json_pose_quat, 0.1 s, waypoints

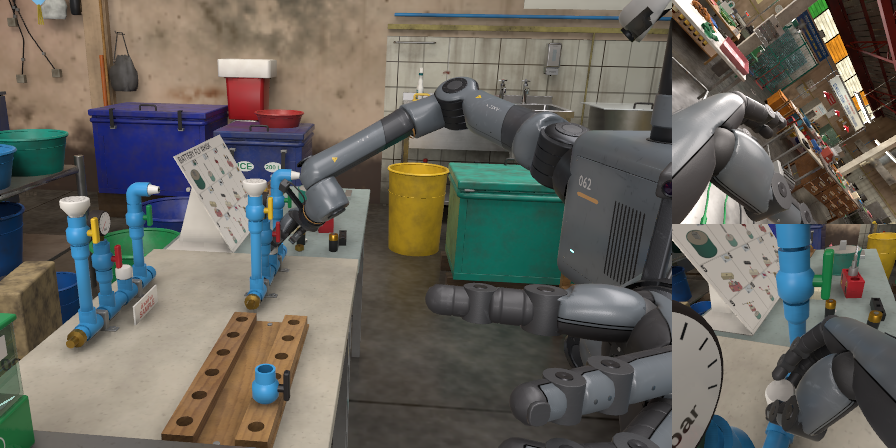R 599 -561 44, 64 -12 -76, -19 -98 0, 23, tips 15 26 123, 25 65 125, 6 67 125, -14 43 56. L 497 502 344, 100 0 7, 0 -100 1, 96, tips 17 13 122, 29 -106 123, 6 -107 125, -18 -107 121. Base. Camera 595 738 479, -11 -95 -29, -99 10 2
{"right": {"position": [0.599, -0.561, 0.044], "rotation": [0.032, 0.934, -0.088, 0.346], "gripper": 0.023, "thumb": [0.015, 0.026, 0.123], "index": [0.025, 0.065, 0.125], "middle": [0.006, 0.067, 0.125], "ring": [-0.014, 0.043, 0.056]}, "left": {"position": [0.497, 0.502, 0.344], "rotation": [0.002, 0.682, 0.003, 0.732], "gripper": 0.096, "thumb": [0.017, 0.013, 0.122], "index": [0.029, -0.106, 0.123], "middle": [0.006, -0.107, 0.125], "ring": [-0.018, -0.107, 0.121]}, "base": [0.000, 0.000, 0.000]}

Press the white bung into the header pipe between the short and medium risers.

{"right": {"position": [0.599, -0.561, 0.047], "rotation": [0.031, 0.933, -0.087, 0.347], "gripper": 0.024, "thumb": [0.015, 0.025, 0.123], "index": [0.025, 0.067, 0.125], "ring": [-0.013, 0.043, 0.056]}, "left": {"position": [0.495, 0.504, 0.344], "rotation": [0.003, 0.681, 0.004, 0.732], "index": [0.029, -0.106, 0.124]}}
